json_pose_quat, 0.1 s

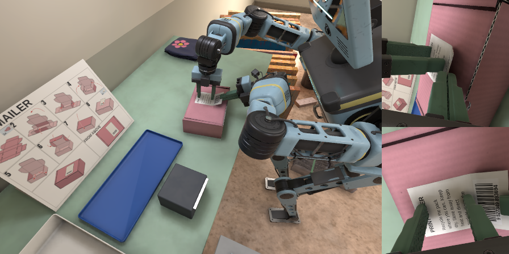R 574 -32 90, 0 1 -100, -99 12 0, 47. L 501 -20 96, 88 -10 -46, -46 5 -89, 0. Base. Camera 545 629 641, 9 -65 -75, -99 -12 -2
{"right": {"position": [0.574, -0.032, 0.090], "rotation": [0.005, -0.662, 0.749, 0.003], "gripper": 0.047}, "left": {"position": [0.501, -0.020, 0.096], "rotation": [0.346, -0.568, 0.638, -0.389], "gripper": 0.000}, "base": [0.000, 0.000, 0.000]}

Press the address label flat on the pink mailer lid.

{"right": {"position": [0.574, -0.032, 0.082], "rotation": [0.003, -0.663, 0.749, 0.005]}, "left": {"position": [0.500, -0.020, 0.099], "gripper": 0.014}}
